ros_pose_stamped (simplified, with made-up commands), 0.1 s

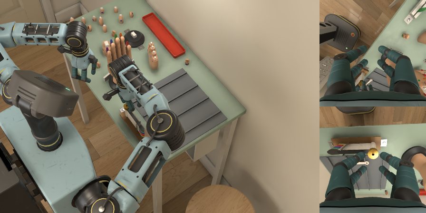R 393 151 869, 8 -1 -100, 6 100 -1, 31, tips 19 -24 131, 19 24 131, -19 23 131, -19 -23 131. L 319 335 900, 0 0 -100, 84 54 0, 23, tips 19 20 131, 19 -20 131, -19 -20 131, -19 19 131. Base. Camera -35 -615 2227, 31 43 -85, 80 -59 -1
right_pose: {position: {x: 0.3929, y: 0.1510, z: 0.8689}, orientation: {x: 0.032, y: 0.999, z: -0.004, w: 0.042}}
right_gripper: {position: 0.0310}
right_thumb: {thumb_x: 0.0188, thumb_y: -0.0236, thumb_z: 0.1313}
right_index: {index_x: 0.0186, index_y: 0.0236, index_z: 0.1309}
right_middle: {middle_x: -0.0186, middle_y: 0.0230, middle_z: 0.1306}
right_ring: {ring_x: -0.0186, ring_y: -0.0232, ring_z: 0.1309}
left_pose: {position: {x: 0.3192, y: 0.3346, z: 0.9000}, orientation: {x: 0.478, y: 0.878, z: 0.001, w: 0.002}}
left_gripper: {position: 0.0233}
left_thumb: {thumb_x: 0.0186, thumb_y: 0.0196, thumb_z: 0.1310}
left_index: {index_x: 0.0186, index_y: -0.0199, index_z: 0.1308}
left_middle: {middle_x: -0.0186, middle_y: -0.0196, middle_z: 0.1310}
left_ring: {ring_x: -0.0186, ring_y: 0.0194, ring_z: 0.1314}
base: {forward: 0.0000, left: 0.0000, turn_left: 0.000}

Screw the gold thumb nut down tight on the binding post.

right_pose: {position: {x: 0.3897, y: 0.1630, z: 0.8688}, orientation: {x: -0.303, y: 0.952, z: 0.010, w: 0.040}}
right_gripper: {position: 0.0308}
right_thumb: {thumb_x: 0.0188, thumb_y: -0.0238, thumb_z: 0.1315}
right_index: {index_x: 0.0186, index_y: 0.0240, index_z: 0.1310}
right_middle: {middle_x: -0.0186, middle_y: 0.0225, middle_z: 0.1305}
right_ring: {ring_x: -0.0186, ring_y: -0.0235, ring_z: 0.1309}
left_pose: {position: {x: 0.3192, y: 0.3346, z: 0.9001}, orientation: {x: 0.478, y: 0.878, z: 0.000, w: 0.002}}
left_thumb: {thumb_x: 0.0186, thumb_y: 0.0196, thumb_z: 0.1311}
left_index: {index_x: 0.0186, index_y: -0.0195, index_z: 0.1309}
left_middle: {middle_x: -0.0186, middle_y: -0.0191, middle_z: 0.1308}
left_ring: {ring_x: -0.0186, ring_y: 0.0193, ring_z: 0.1312}
base: {forward: -0.0002, left: -0.0001, turn_left: 0.000}
